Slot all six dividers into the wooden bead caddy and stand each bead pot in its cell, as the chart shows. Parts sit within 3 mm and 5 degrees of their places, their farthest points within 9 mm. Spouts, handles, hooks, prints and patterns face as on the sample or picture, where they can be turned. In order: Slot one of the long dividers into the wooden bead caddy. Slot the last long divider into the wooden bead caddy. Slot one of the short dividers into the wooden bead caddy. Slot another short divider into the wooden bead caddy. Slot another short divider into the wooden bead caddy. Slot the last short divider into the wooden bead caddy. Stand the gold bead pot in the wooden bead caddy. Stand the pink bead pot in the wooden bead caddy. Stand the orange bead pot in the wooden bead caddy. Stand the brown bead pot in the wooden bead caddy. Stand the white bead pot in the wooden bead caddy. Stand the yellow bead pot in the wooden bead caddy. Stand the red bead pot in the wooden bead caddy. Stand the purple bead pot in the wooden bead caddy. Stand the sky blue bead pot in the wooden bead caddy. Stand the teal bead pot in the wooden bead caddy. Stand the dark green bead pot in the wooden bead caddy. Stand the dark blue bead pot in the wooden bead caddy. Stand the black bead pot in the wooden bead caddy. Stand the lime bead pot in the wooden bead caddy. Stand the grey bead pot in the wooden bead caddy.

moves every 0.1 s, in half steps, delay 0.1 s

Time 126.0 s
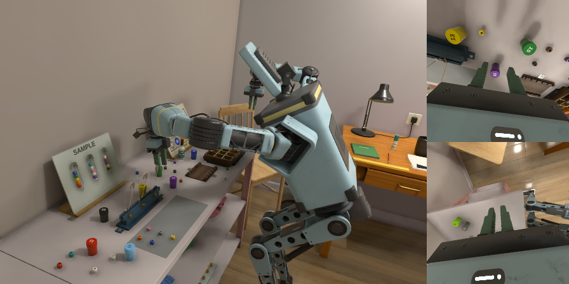C522 R568627700500600500592500461013e645573706 L458648532515599496528500596042e502587479

L444510410500496498500e504512487
L455514427
L467516453498498500500
L481514473
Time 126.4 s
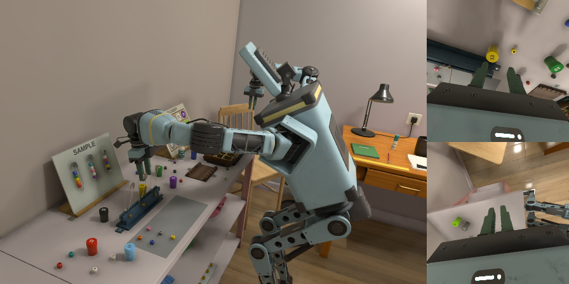C522 R568627700500600500592500461013e645573706 L448650515517598496525499597042e503590476

L492510489
L497504496
hold
hold
L500520500
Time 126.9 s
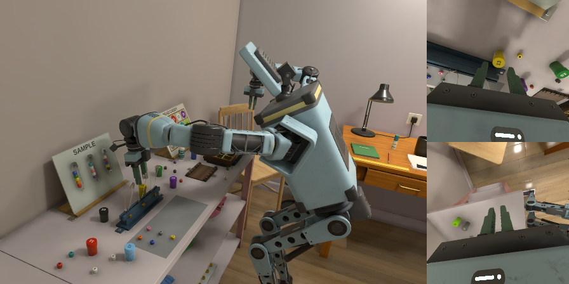C522 R568627700500600500592500461013e645572706 L445653512517598495525500597042e503591476

L500538500
L500542500
L500532500
L500518500
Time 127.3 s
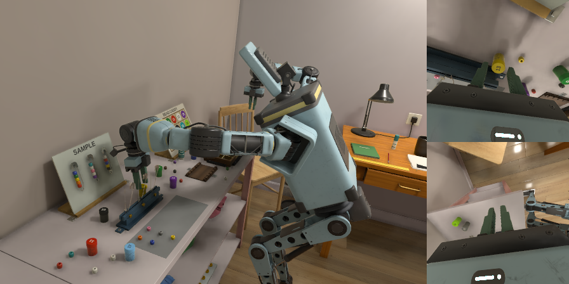C522 R568627700500600500592500461013e645572706 L445659512517598495525500597042e502593476

hold
hold
L500500500500500500483
hold
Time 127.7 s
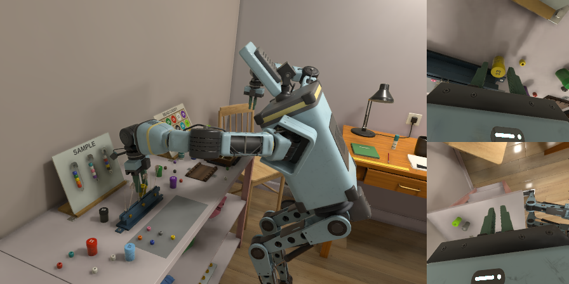C522 R568627700500600500592500461013e645572706 L445661512517598495525501597042e502594476

hold
hold
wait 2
L500482500500502500504
L503460504500504500500
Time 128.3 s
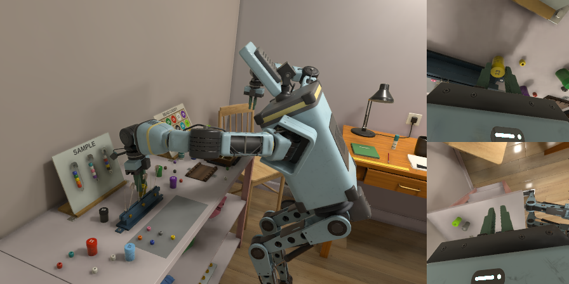C522 R568627700500600500592500461013e645572706 L445661511517598495525501597029e502594476

L513438516500512500500
L528428534500520500500
L547434559500530500500e507464503
L565452578500536498500e505466507
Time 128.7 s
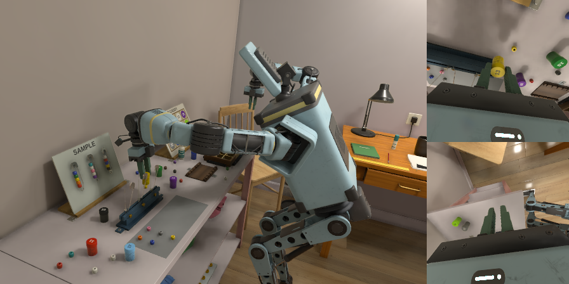C522 R568627700500600500592500461013e645572706 L449647517515599494535501593028e503590476

L574470588500540498500e498476514
L577482594500544498500e494478523
L577490594502546498500
L576494594502548500500
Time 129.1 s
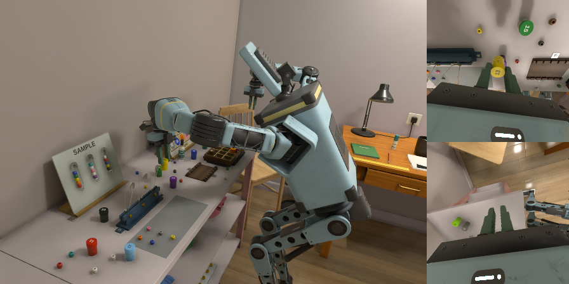C522 R568627700500600500592500461013e645572706 L463642533513598489559501581028e503584479

L575498592502550500500
L575496592500550500500e484480558
L575496592500550498500e484478568
L573494593500552498500e485480574
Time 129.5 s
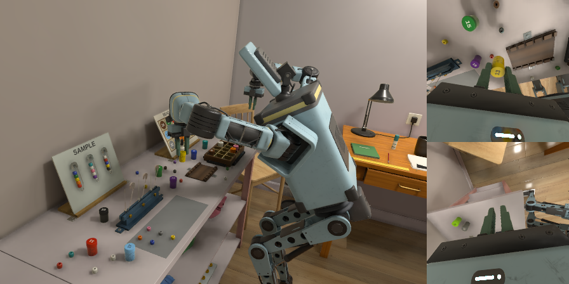C522 R568627700500600500592500461013e645572706 L479641553508599485584501554028e500580489

L573496593502552498500e486486580
L573496593502550500500e491484585
L576494594500548500500
L576494594500548500500
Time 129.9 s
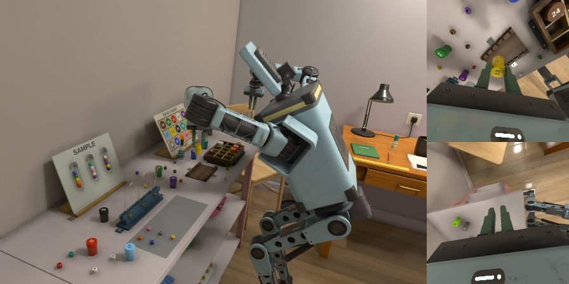C522 R568627700500600500592500461013e645572706 L497640576502598483599501514028e497577506

L576498594502546500500
L574500595502542500500e514490603
L573508593500538500500
L570516587500534500500
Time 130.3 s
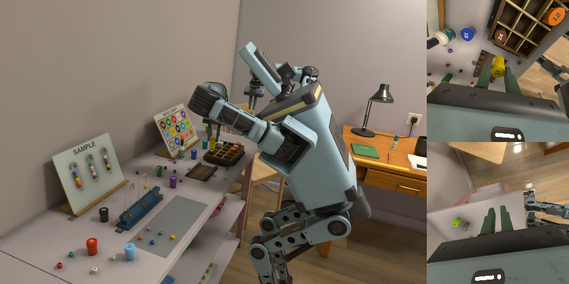C522 R568627700500600500592500461013e645572706 L513639596496598483598501481028e498575528

L555530572502526500500
L539540550502518500500
L521538529
L508530513
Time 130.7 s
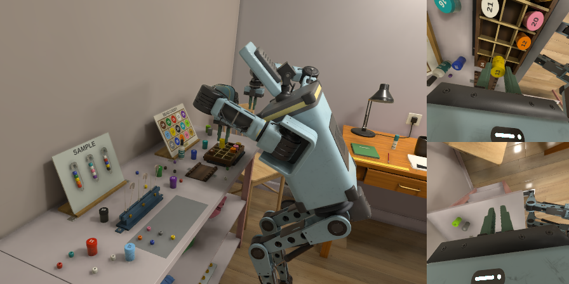C522 R568627700500600500592500461013e645572706 L524646610493598484593501464028e502578546

L503518504
hold
hold
hold
L500510498
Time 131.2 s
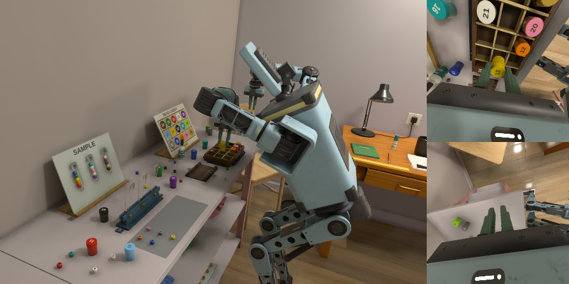C522 R568627700500600500592500461013e645572706 L525649611493598484593501464028e502580549

L502522498
L502534500
L502538500
L500532500
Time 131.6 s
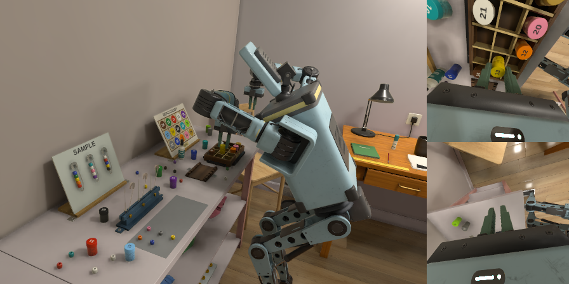C522 R568627700500600500592500461013e645572706 L525654611493598484593501464028e501582549

L500522500
L500514500e500502502
L500510500500502500514e503496504
Le503496504
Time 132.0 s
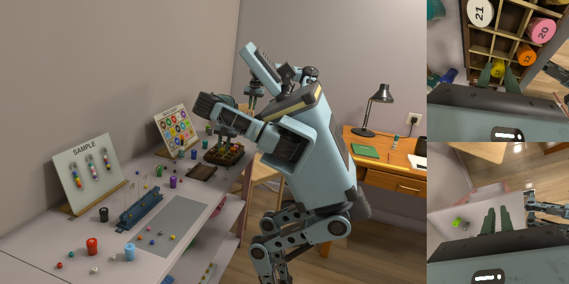C522 R568627700500600500592500461013e645572706 L525659610493598484593501464028e501585550

hold
hold
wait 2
L500480500500498500500
L497460494502496500500
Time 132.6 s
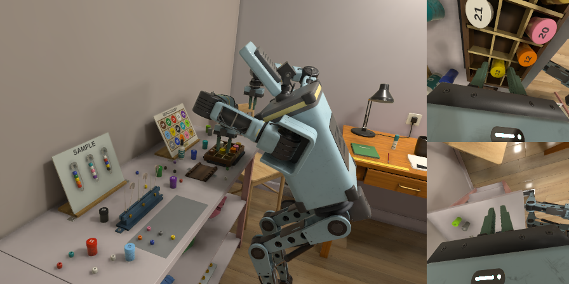C522 R568627700500600500592500461013e645572706 L525659611493598484593501463042e501584550

L486448468502490500500
L476450433504482499500
L467462404506474499500
L460478387506468497500
